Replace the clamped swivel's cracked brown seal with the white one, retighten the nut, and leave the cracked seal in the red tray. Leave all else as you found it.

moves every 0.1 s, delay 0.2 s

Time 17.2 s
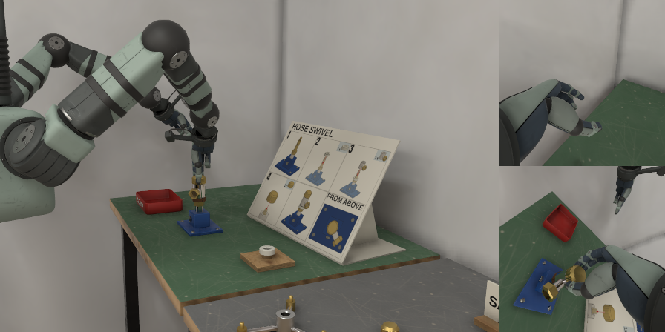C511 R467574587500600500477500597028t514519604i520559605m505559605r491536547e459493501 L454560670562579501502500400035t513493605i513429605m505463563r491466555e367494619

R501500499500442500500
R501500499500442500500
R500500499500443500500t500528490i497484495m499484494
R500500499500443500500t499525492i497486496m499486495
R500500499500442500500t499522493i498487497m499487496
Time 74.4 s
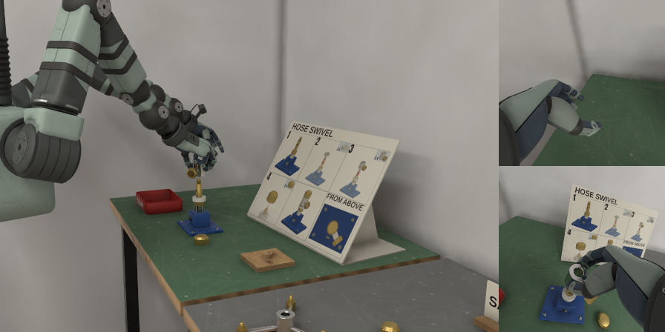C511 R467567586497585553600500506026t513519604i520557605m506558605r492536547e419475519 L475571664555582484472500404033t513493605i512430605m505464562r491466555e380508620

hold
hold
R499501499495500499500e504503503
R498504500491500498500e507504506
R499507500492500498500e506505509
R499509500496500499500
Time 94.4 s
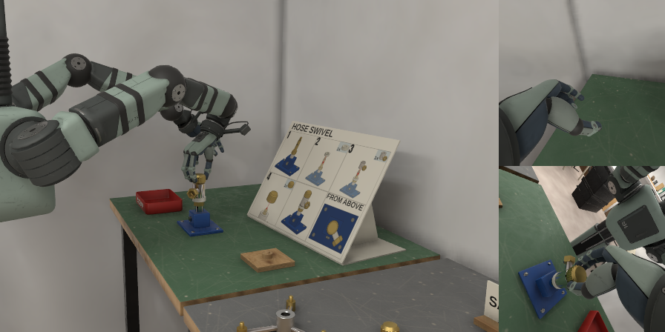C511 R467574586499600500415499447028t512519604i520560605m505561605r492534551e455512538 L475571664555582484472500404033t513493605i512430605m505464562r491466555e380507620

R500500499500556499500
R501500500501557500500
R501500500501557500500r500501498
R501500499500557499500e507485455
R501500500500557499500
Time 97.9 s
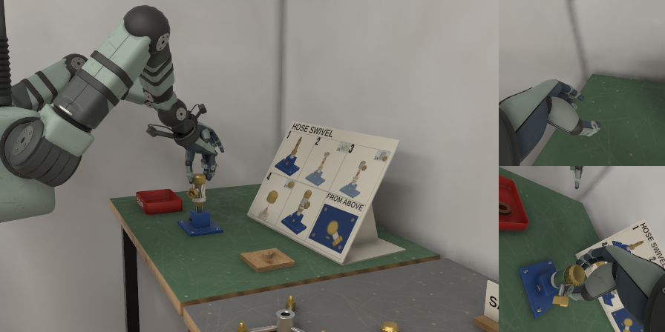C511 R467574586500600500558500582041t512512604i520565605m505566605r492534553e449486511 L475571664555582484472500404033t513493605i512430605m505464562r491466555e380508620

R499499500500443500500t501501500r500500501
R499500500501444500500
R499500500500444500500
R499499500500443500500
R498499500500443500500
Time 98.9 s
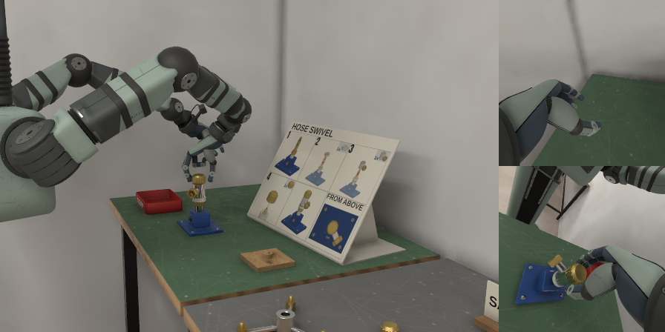C511 R468574586500600501400500499040t513513604i520566605m505566605r492534555e460506526 L475571664555582484472500404033t513493605i512430605m505464562r491466555e380507620

R498499498500444500500
R498499498500444500500e477514532
R498499498500444500500
R498499498500444500500
R499499498500449500500
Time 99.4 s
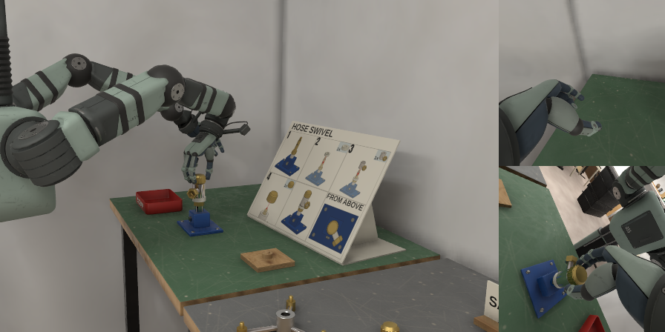C511 R468574587500600500451500413040t513513604i520566605m505566605r492534555e449514545 L475571664555582484472500404033t513493605i512430605m505464562r491466555e380507620

R499499498500468500500
R499499498500488500500
R500500498
hold
hold
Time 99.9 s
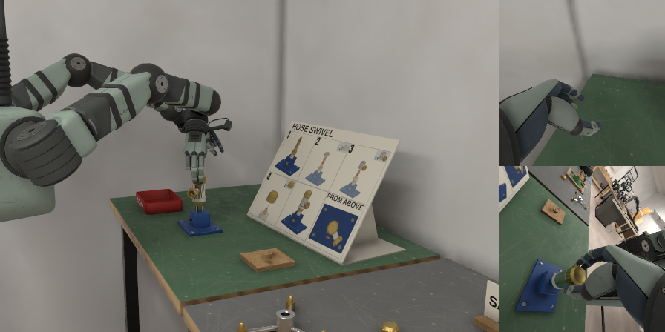C511 R467574587500600500499500400040t513513604i520566605m505566605r492534555e442513549 L475571664555582484472500404033t513493605i512430605m505464562r491466555e380507620

hold
R499499498500501500500t500503500i500496500m500496500
Rt500505500i500495500m500495500
R499500498500502500500i500495500m500495500
Rt500504500i500495500m500495500
R499500498500502500500t499500500i500499500m500499500
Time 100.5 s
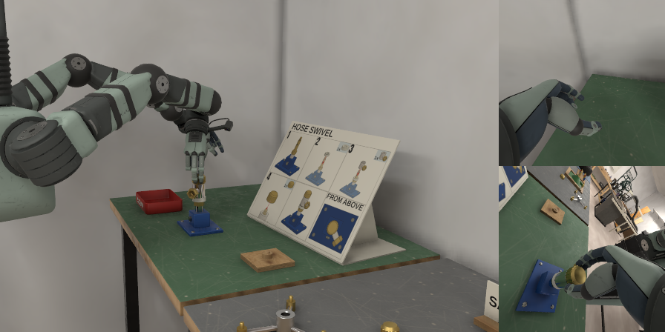C511 R468574586500600500497500400035t513515604i520563605m505563605r492534555e442513549 L475571664555582484472500404033t513493605i512430605m505464562r491466555e380507620

Rt500509498i500496499m500496498r500500499
R500500499500502500500t501518496i499492498m500492497r500500497
R500499499500505500500t502524493i499490497m500489496
R499499498500523499500t502519495i499492498m500491497
R499500498501543499500t502516496r500500498
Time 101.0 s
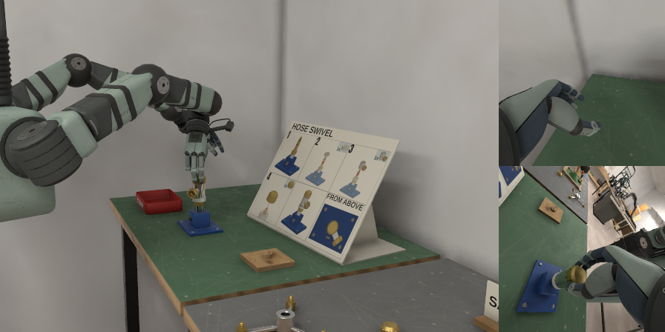C511 R468574586500600499493499400029t512518604i520559605m505560605r492534554e443513549 L475571664555582484472500404033t513493605i512430605m505464562r491466555e380507620

R499500498501554500500r500500498
R499500499500556500500r500500498
R500500499500556500500r500500498
R500500499500556500500t502517496i499491498m499489497r500500498
R500500500500556500500t503519495i499490498m499488497r500500498
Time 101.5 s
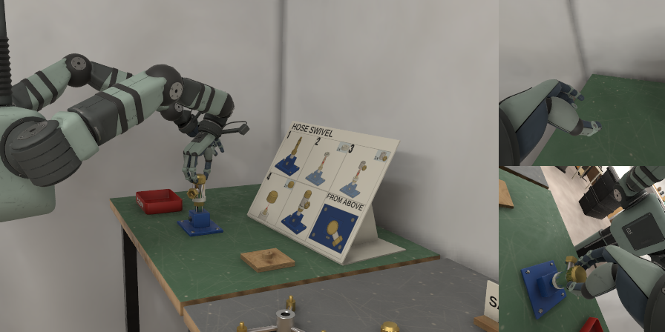C511 R467574586500600500428500431029t512519604i520559605m505561605r492534551e452513541 L475571663555582484472500404033t513493605i512430605m505464562r491466555e380507620

R500500500500556500500t503521494i498488497m500487496r500501498
R501500500501556499500t502522494m500486496
R501500500500557499500i498487497
R501500500500557499500m499486495r500501499e509487454
R501500500500557499500
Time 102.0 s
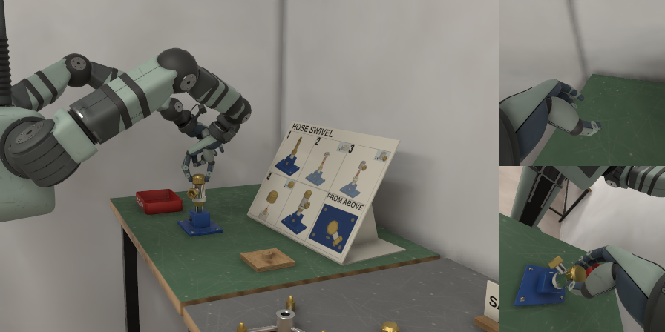C511 R467574586500600500407500536028t514520604i520560605m506561605r492535548e463502515 L475571663555582484472500404033t513493605i512430605m505464562r491466555e380508620

R502500499501557499500
R502500499501556499500
R502500500500556499500
R502500500500557499500
R502500499500557499500
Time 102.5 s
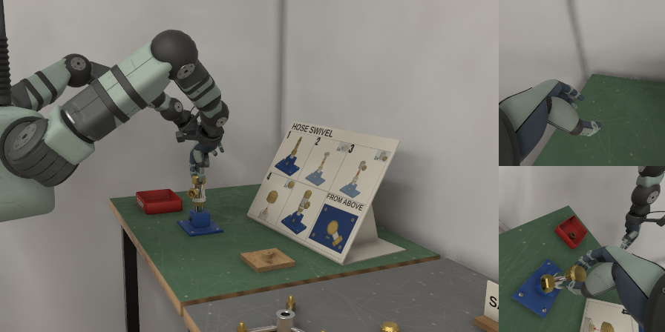C511 R467574586499600500484500599028t515519604i520560605m505560605r492535547e461495499 L475571664555582484472500404033t513493605i512430605m505464562r491466555e380508620

R502500499500556499500
R502500499500556499500t499523493m500488496r500501500
R502500499500557499500
R502500499499557499500
R502500498499557499500e467511556
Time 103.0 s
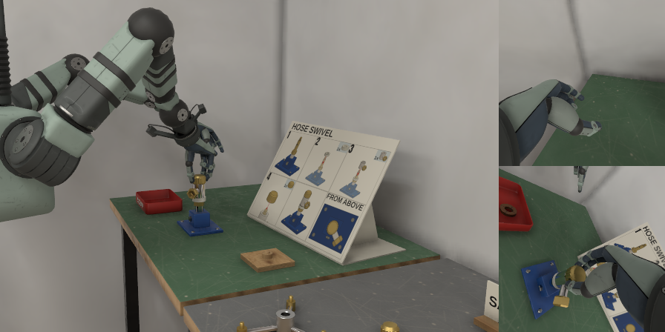C511 R467574587499600500570501571028t515519605i520559605m505559605r492536547e449486512 L475571664555582484472500404033t513493605i512430605m505464562r491466555e380508620

R501500498499557498500
R501500498500552499500t499524492i499490497m500490496
R500500498500533499500
Rt501522493i499492498m500491497
R500499497t504524492i498491497m499489496
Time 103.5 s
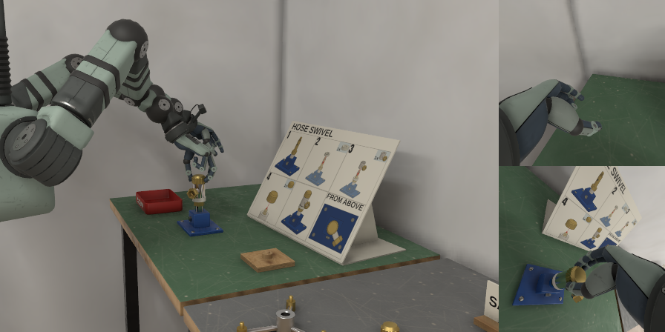C511 R467574587500600500596500472028t511518605i520557605m506559605r492536547e432493540 L475571664555582483472500404033t513493605i512430605m505464562r491466555e380507620

R500499497500500500500
Rt503519495i499493498m499491497
R500499497500499500500t500506499i500497499m500497499
Rt499499500i501500500m501500500
R500499498500498500500m501501500
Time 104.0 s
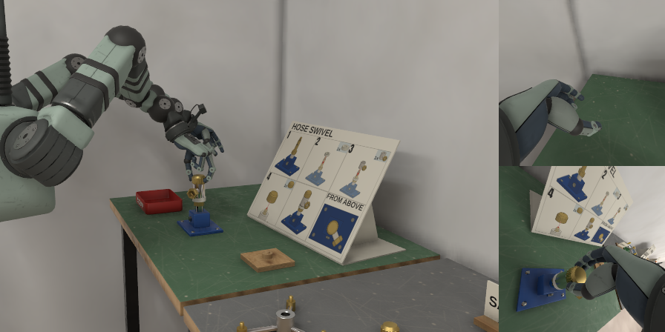C511 R467574587500600500594500467028t512518604i520558605m505560605r492536547e431493541 L475571664555582484472500404033t513493605i512430605m505464562r491466555e380507620

R500499498500494500500t498500500i500501500m500501500
R500500498500475500500t499500500m500502500
R500500498499455500500t498498500i500503500m500503500
R500500497500446500500t499497499i500506500m500505500r500499502
R500500497500444501500t500497499r500499504
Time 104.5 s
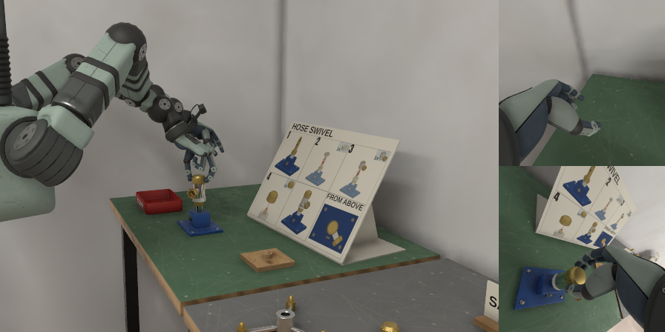C511 R467574587500600500600500492034t511514605i521559605m506561605r492536547e435488533 L475571664555582483472500404033t513493605i512430605m505464562r491466555e380507620

R500500499500444501500t501499500i499504500r500499504
R500500499500444501500r500499505
R499499499501444500500t501501501r500499504
R499499499501444500500t501501500m499500500r500499504
R500499499500443500500t501501500
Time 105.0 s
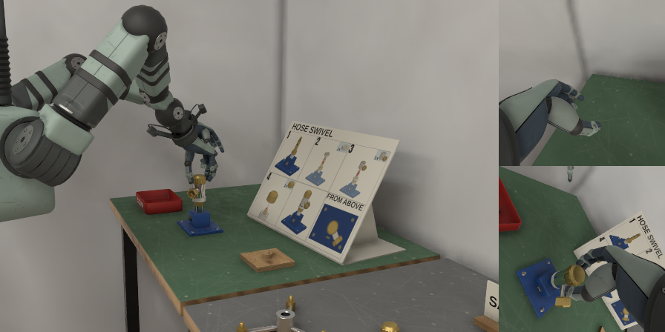C511 R467575586500600499566501575041t511512604i520565605m506566605r492535552e449486511 L475571664555582484472500404033t513493605i512430605m505464562r491466555e380508620

R500500500500443500500
R499500500500443500500
R499500500500443500500
R498499500500443500500
R498499500500443500500
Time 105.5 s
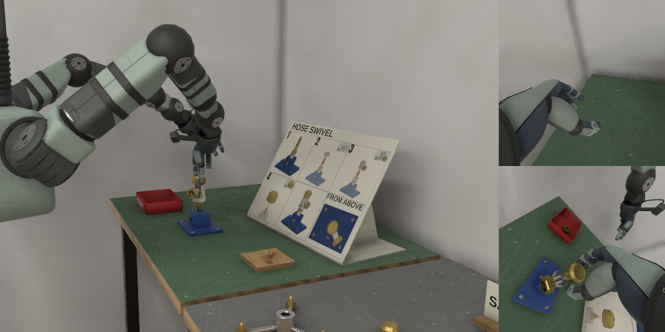C511 R468574586500600500469500595040t512513604i520565605m505566605r492534555e462496501 L475571663555582484472500404033t513493605i512430605m505464562r491466555e380507620

R498499499500444500500
R498500499500444500500
R497500499499444500500
R498499498499443500500
R498499498500444500500
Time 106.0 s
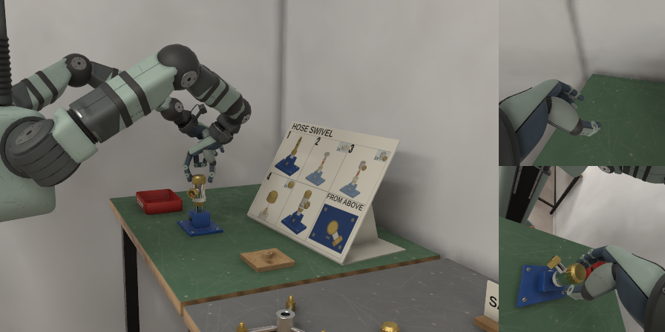C511 R468574587500600501402500521041t512513604i520566605m505566605r492534555e461504522 L475571664555582484472500404033t513493605i512430605m505464562r491466555e380507620

R498499498500444500500
R498499498499444500500e477516533
R498499498499445500500
R498499499500445500500
R499499499500448500500
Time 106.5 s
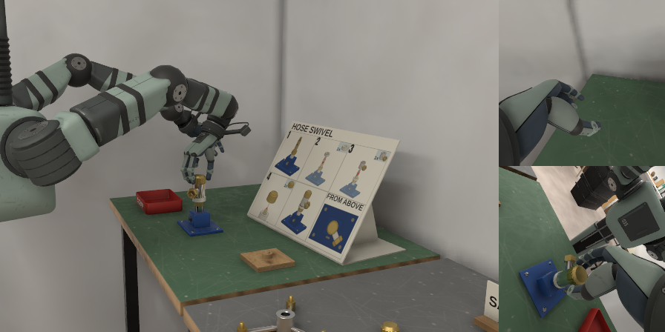C511 R468574586500600500434500425041t512513604i520566605m505566605r492534555e452514542 L475571664555582484472500404033t513493605i512430605m505464562r491466555e380507620

R499499498500467500500
hold
hold
R500500498500500500500
hold
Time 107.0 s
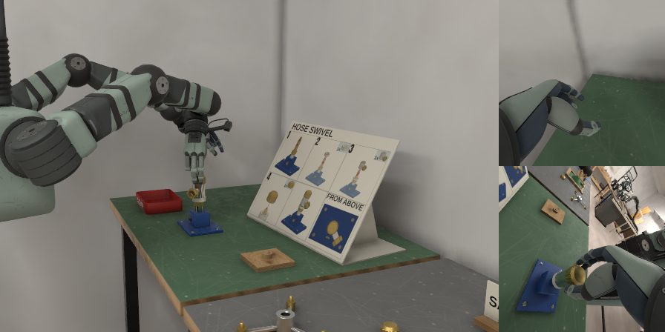C511 R467574587500600500498500400041t512513604i520566605m505566605r492534555e442513549 L475571664555582484472500404033t513493605i512430605m505464562r491466555e380507620

Rt500502500i500499500m500498500
R499499498500501500500t500505500i500495500m500495500
R500499498500502500500
R500500498t500504500i500496500m500495500
R499500498501502500500t500499500i500496500m500495500
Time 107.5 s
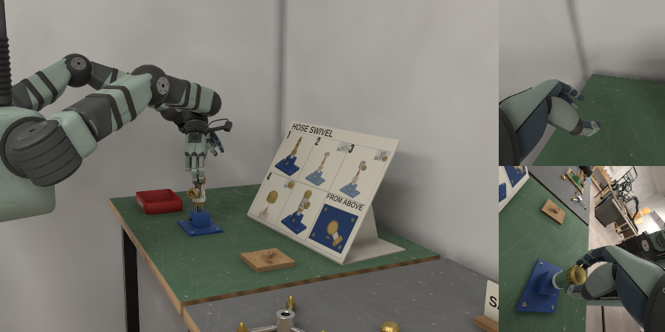C511 R468574586500600499497499400035t512515604i520563605m505563605r492534555e443514549 L475571664555582484472500404033t513493605i512430605m505464562r491466555e380507620

Ri500496500m501500500
R499500498500502500500t501507499i500498500m500497499
R499500499t502520495i499492498m500491496r500500498
R499500499500504500500t502525493i499490497m499488496
R499500499500520500500r500500497
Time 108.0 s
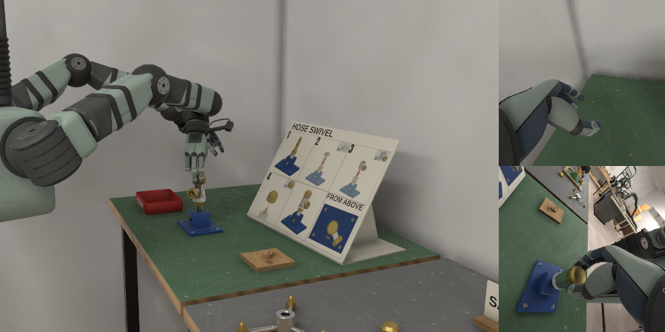C511 R468574586500600500494500400031t512516604i520559605m505560605r492534555e443514549 L475571664555582484472500404033t513493605i512430605m505464562r491466555e380507620

R499499498500537500500t503523494i498488497m500488496
R500500498501548500500r500500498
R500500498501554500500r500500498
R500500499500556500500t503524493i498487497m500486496r500500498
R500500499500556500500t503527491i498486496m500485495r500500498
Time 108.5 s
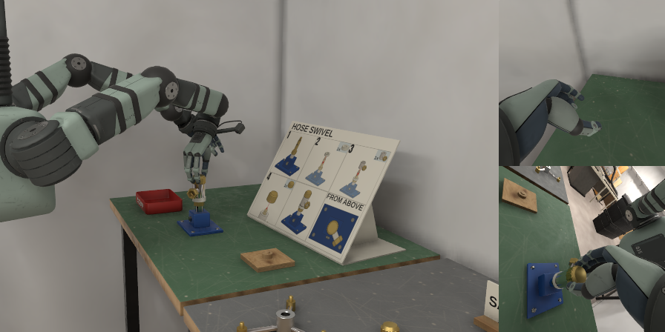C511 R468574586500600500449500414028t512519604i520559605m505560605r492534552e449514545 L475571664555582484472500404033t513493605i512430605m505464562r491466555e380507620

R500500499500556499500t504530489i498484495m499483494r500500498
R500500499500557499500t504531488i498482494m499482493r500500498
R500500500500557500500r500501498
R501500500500557500500t504530488
R501500500500556499500e509486454
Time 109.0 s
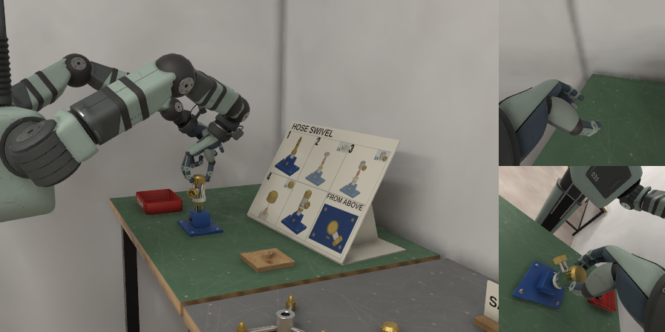C511 R467574586500600499401500510027t512520604i521559605m505560605r492534549e461505522 L475571664555582484472500404033t513493605i512430605m505464562r491466555e380507620

R501500500501556499500t503527490i496484495m500484494r500501499
R501500499501556499500t502526491i497485496m500485495
R502500500500557499500t501524492i497486496m500486495
R502500500500557499500t501523492
R502500499500558499500t500522493i497487496m500487495
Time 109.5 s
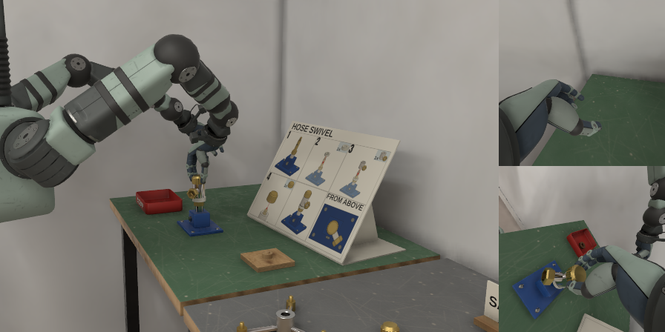C511 R467574586499600500458500591028t513520604i521560605m505560605r492536547e463497501 L475571664555582484472500404033t513493605i512430605m505464562r491466555e380508620

R502500499500557499500t500521494m500488496
R502500499500557499500
R502500499500557499500t500524493m500488496
R502500499500557499500t500525492i498487497m500488496
R502499499500557499500t500529490i498485496m500487495e464498555
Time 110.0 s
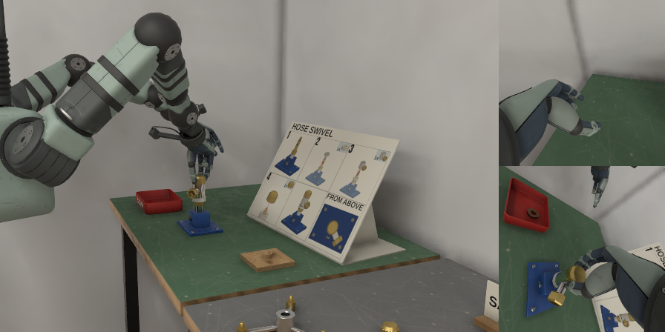C511 R467575587499600500548501588028t514518605i520559605m505559605r492536547e454488506 L475571664555582484472500404033t513493605i512430605m505464562r491466555e380508620

R501499498500556498500t501531488m499486495
R501500498500552498500
R501499498500546499500t503530489
R501499497500528500500t505529490i498488496m500487495
R501499496500511500500t507527491
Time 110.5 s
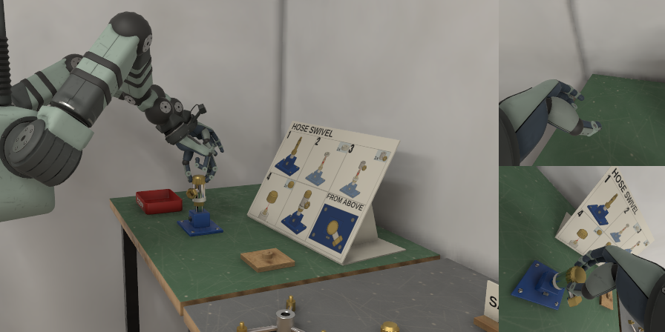C511 R467575587500600500600500498028t509518604i521558605m505559605r492536547e434490536 L475571664555582483472500404033t513493605i512430605m505464562r491466555e380508620

Rt509523493i498491497m500489496
Rt509521495i498492498m499491497
Rt506515497i498494499m499493498
Rt501505499i499498499m500498499
R501499498500499499500t498500500i500499500m501500500
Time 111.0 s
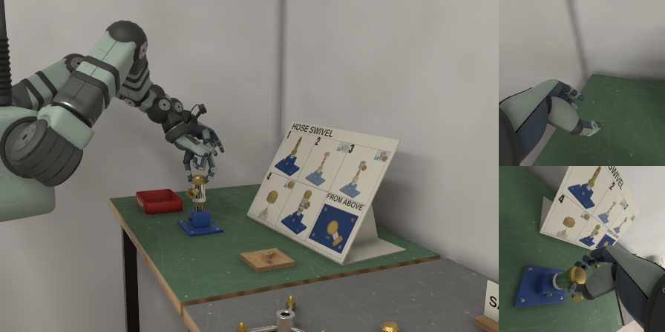C511 R467575587500600500598500481028t509518604i521558605m506559605r492536547e433491538 L475571664555582484472500404033t513493605i512430605m505464562r491466555e380507620

Ri501500500m500501500
R500499498500499500500t499501500i500501500m500501500
R499500499500498501500t500501500m500502500
R499498499t500498499i500503500m500504500
R500492499500500500500t502494499i500507500m500507500r500499502
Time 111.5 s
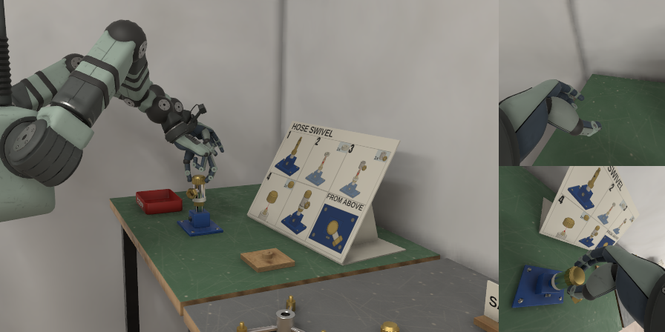C511 R467575587500600500599500483032t507515605i521559605m506561605r492536547e433490537 L475571664555582484472500404033t513493605i512430605m505464562r491466555e380507620

R500484498t504492499i500510500m500509500r500499504
R501475496501500500500t504492500i499512500m500510500r500499505
R504471492503498499500t503492501i499511501m499510500r500499505
R513477482507492499500i499507500m499506500r500499504
R521486472512486499500r500499503
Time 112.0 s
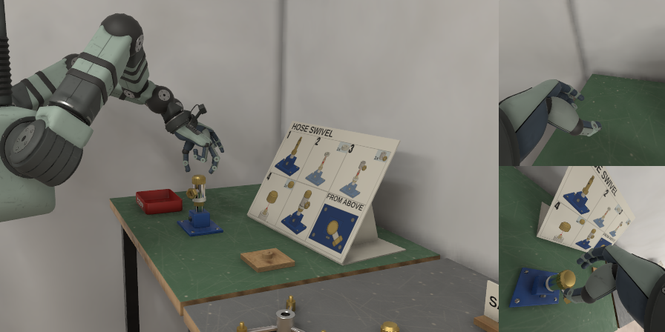C511 R468567586500600501599500483052t511507604i520571605m506572605r492535551e431487534 L475571664555582483472500404033t513493605i512430605m505464562r491466555e380507620

R528492463516480500500t501500500
R531495458518478501500
R529496460517478503500
R526497464516480504500
R520497474512485503500
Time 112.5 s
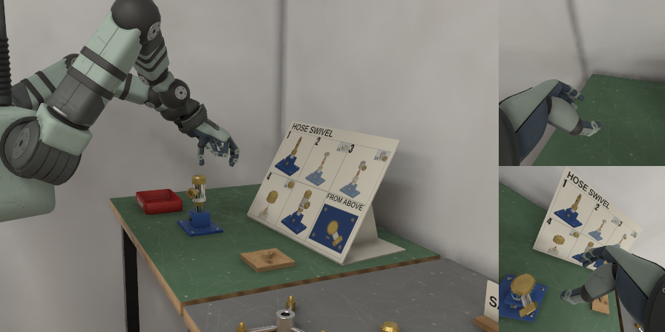C511 R481561570496596526599500515060t513503605i520576605m505576605r492533555e446481501 L475571663555582484472500404033t513493605i512430605m505464562r491466555e380507620

R513498483508490502500
R505499492504494501500
R500499498
hold
R499499500
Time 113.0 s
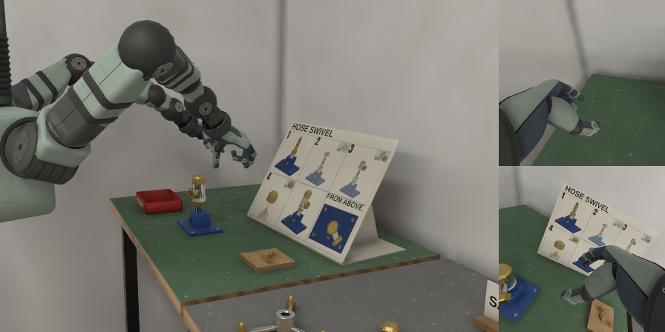C511 R488559560485591540593500536060t513503604i520576605m505576605r492533555e457495468 L475571663555582484472500404033t513493605i512430605m505464562r491466555e380508620

hold
hold
hold
hold
hold
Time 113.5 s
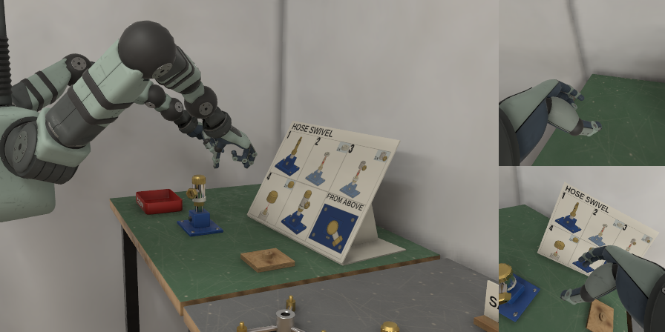C511 R489559561485591540593500536060t513503604i520576605m505576605r492533555e457495468 L475571663555582484472500404033t513493605i512430605m505464562r491466555e380508620

hold
hold
hold
hold
hold
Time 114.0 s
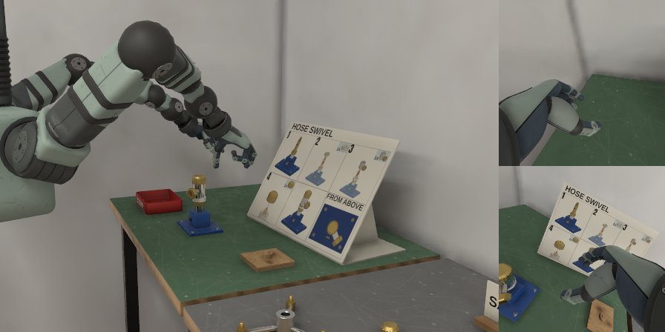C511 R488559561485591540593500536060t513503604i520576605m505576605r492533555e457495468 L475571663555582484472500404033t513493605i512430605m505464562r491466555e380508620

hold
hold
hold
hold
hold
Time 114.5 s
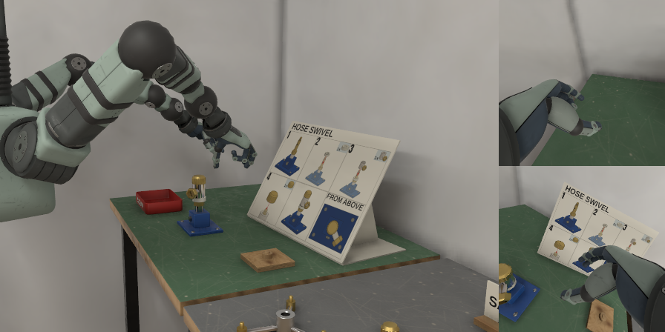C511 R488559561485591540593500536060t513503604i520576605m505576605r492533555e457495468 L475571663555582484472500404033t513493605i512430605m505464562r491466555e380508620

done
